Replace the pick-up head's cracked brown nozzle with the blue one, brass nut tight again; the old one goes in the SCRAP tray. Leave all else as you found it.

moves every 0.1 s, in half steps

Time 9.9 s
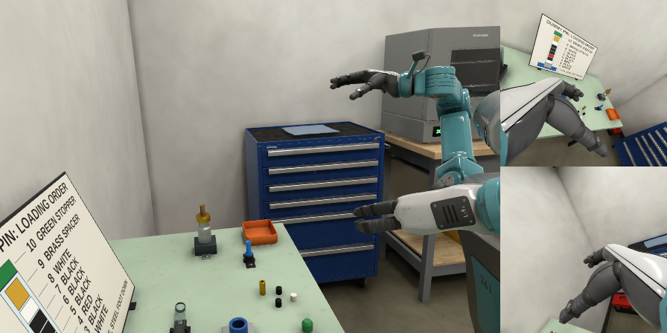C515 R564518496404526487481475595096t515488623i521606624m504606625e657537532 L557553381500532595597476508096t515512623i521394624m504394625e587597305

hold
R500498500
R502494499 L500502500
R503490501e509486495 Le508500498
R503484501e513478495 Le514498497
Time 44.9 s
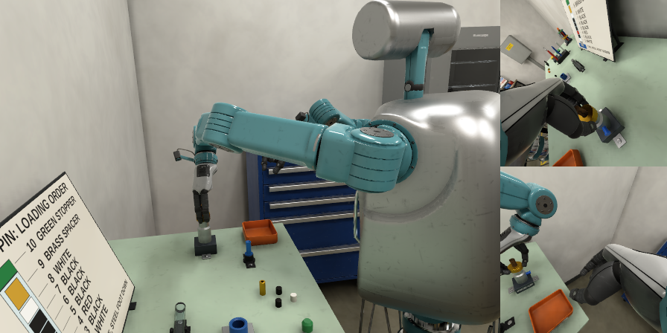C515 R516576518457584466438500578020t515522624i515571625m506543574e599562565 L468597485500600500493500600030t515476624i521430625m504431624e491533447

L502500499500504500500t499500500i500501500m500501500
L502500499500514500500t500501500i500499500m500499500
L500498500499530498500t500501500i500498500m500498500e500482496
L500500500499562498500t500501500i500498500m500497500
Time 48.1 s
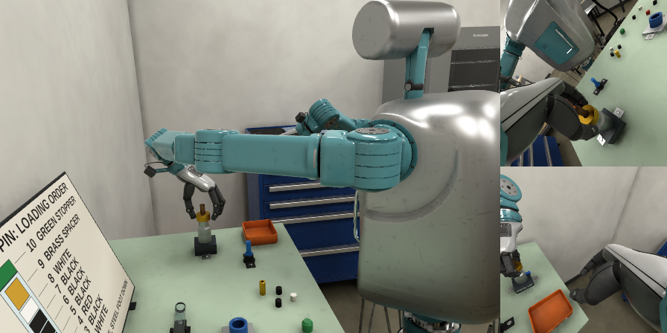C515 R516576518457584466438500578020t515522624i515571625m506543574e599562565 L468597486501600501402501519044t515483624i521424625m504424626e485543438

hold
hold
hold
hold
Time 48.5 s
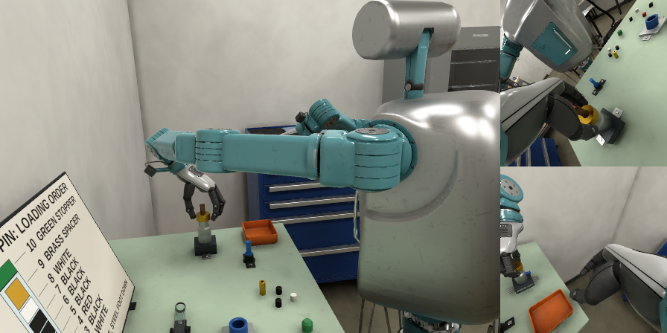C515 R516576518457584466438500578020t515522624i515571625m506543574e599562565 L468597485500600500402500519044t515483624i521424625m504424626e486542439

Lt500494500i500505500m500505500
Lt500489500i500511500m500511500
Lt501495500i500502500m500502500
Lt501490498i500505499m500502499
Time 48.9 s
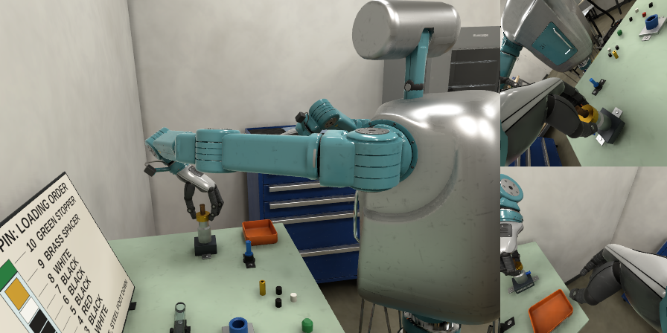C515 R516576518457584466438500578020t515522624i515571625m506543574e599562565 L468597485500600500402500519034t515478625i521429626m504430626e486542439

L500500500t502483495i500508497m500502498
Lt502481495i500510497m500504498
L502500499500480500500t502480495i500512497m500506498
L502500499500438500500m500505499
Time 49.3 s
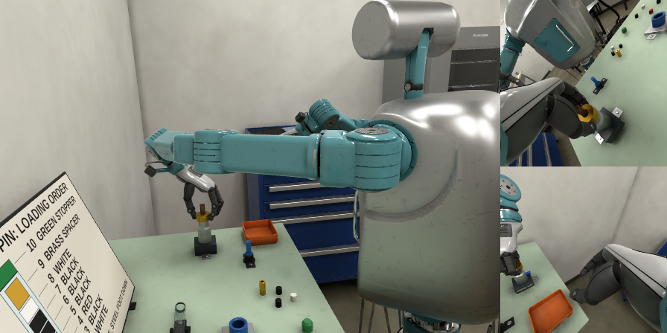C515 R516576518457584466438500578020t515522624i515571625m506543574e599562565 L468597486500600500401500514030t515476624i522430625m504431624e485542437

L502498499500402500500e460496390
L500498500500386500500
L500500500502384499500e477486368
L502498499502384499500
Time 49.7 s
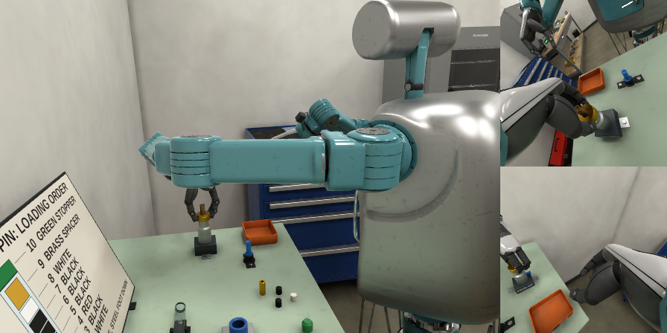C515 R516575518457584466437500578020t515522624i515571625m506543574e599562565 L468597485499600499418498442030t514476624i522430625m504431625e479541413

L502498499502390499500
L502500499502400499500e505466419
L501500502502408499500
L501500502503418501500e510448466
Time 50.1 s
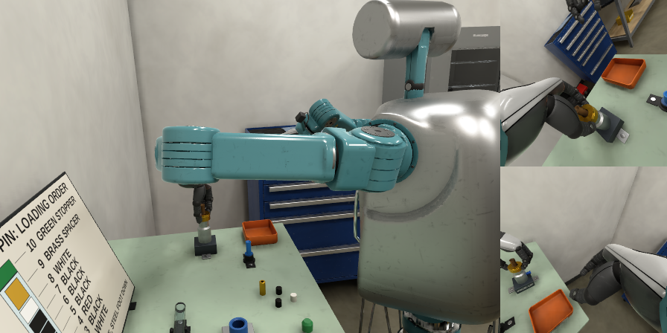C515 R516576518457584466437500578020t515522624i515571625m506543574e599562565 L468597485500600498487498401030t514476624i522430625m504431625e479534396

L503500501503428501500t505481495
L503500501502432499500e506462490
Re500496500 L503500501501432497500e503492496
L503500501500428500500e497524499
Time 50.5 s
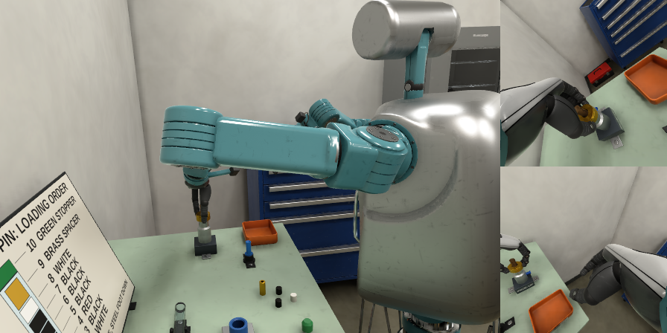C515 R516576518457584466437500578020t515522624i515571625m506543574e599562565 L468597485501600499536499407030t514476624i522430625m504431625e481527393

L501500502501422502500e493534508
L501500502501412502500
L501500502500400500500
L502500504500390500500
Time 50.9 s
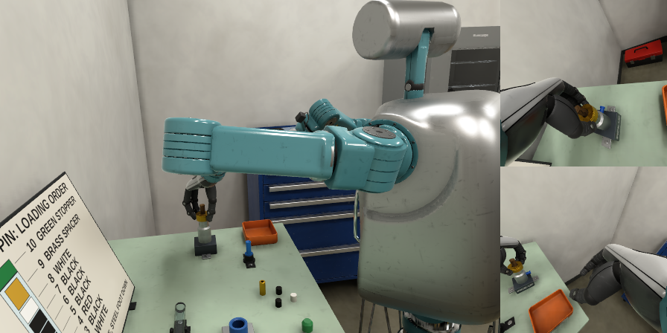C515 R516576518457584466438500578020t515522624i515571625m506543574e599561565 L468597485501600500586499449030t514476624i522430625m504431625e479531399

L500500504501386502500e501500603
L499498503498386501500e510492612
L499498503498386501500e516494606
L499498503498384501500
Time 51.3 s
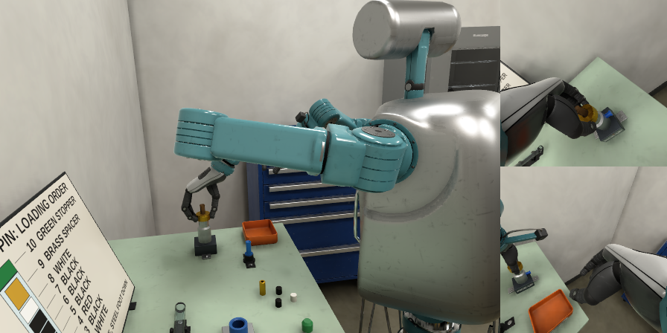C515 R516575518457584466438500578020t515522624i515571625m506543574e599561565 L468597485500600501596499529030t514476624i522430625m504431625e480531420

L499498503498384501500e530492597
L498496501498386501500e537478594
L498496501498386501500e538482579
L500494500498386501500e537496573
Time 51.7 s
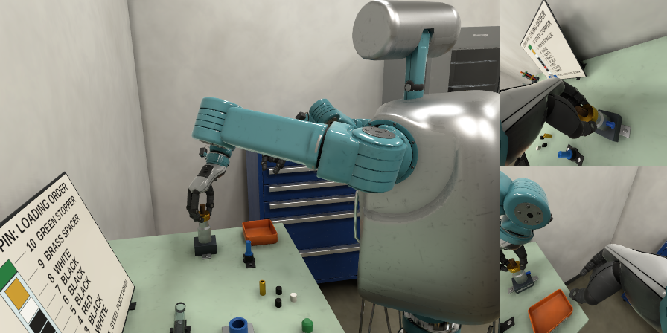C515 R516576518457584466438500578020t515522624i515571625m506543574e599561565 L468597485500600500542500591030t515476624i522430625m504431625e487529438

L498494501500386500500e532510558
L498494501500410500500
L500498500499454498500
hold
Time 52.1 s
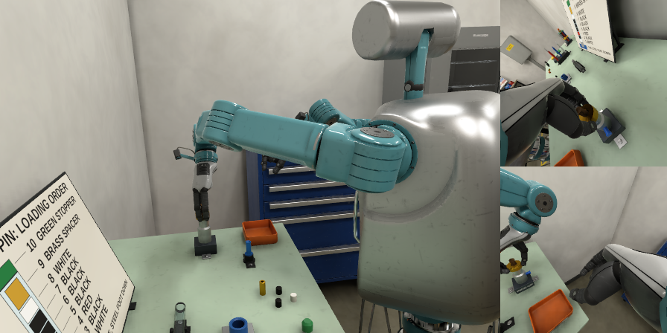C515 R516576518457584466438500578020t515522624i515571625m506543574e599562565 L468596485500600500493500600030t515476624i522430625m504431625e491531447

hold
R478504487501496502500 L500482500500500500500
R452508473499490503500 L500462500
R432508463498486501500 L500442500
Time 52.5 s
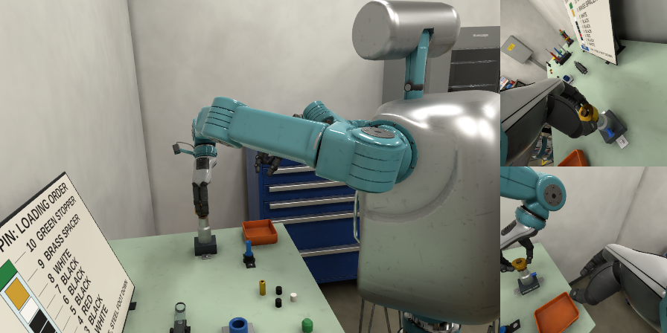C515 R510577514458583463434500575020t515522624i515571625m506543574e595562563 L468591485500600500492500600030t516476624i522430625m504431625e491530447

R422510457496484502500 L497432499502500499500e506460490
R417512452497482504500 L476442492512500501500e498454474
R417512452497482504500 L452464480524500503500e482456451
R415512452497482504500 L432488472532500506500e474466432
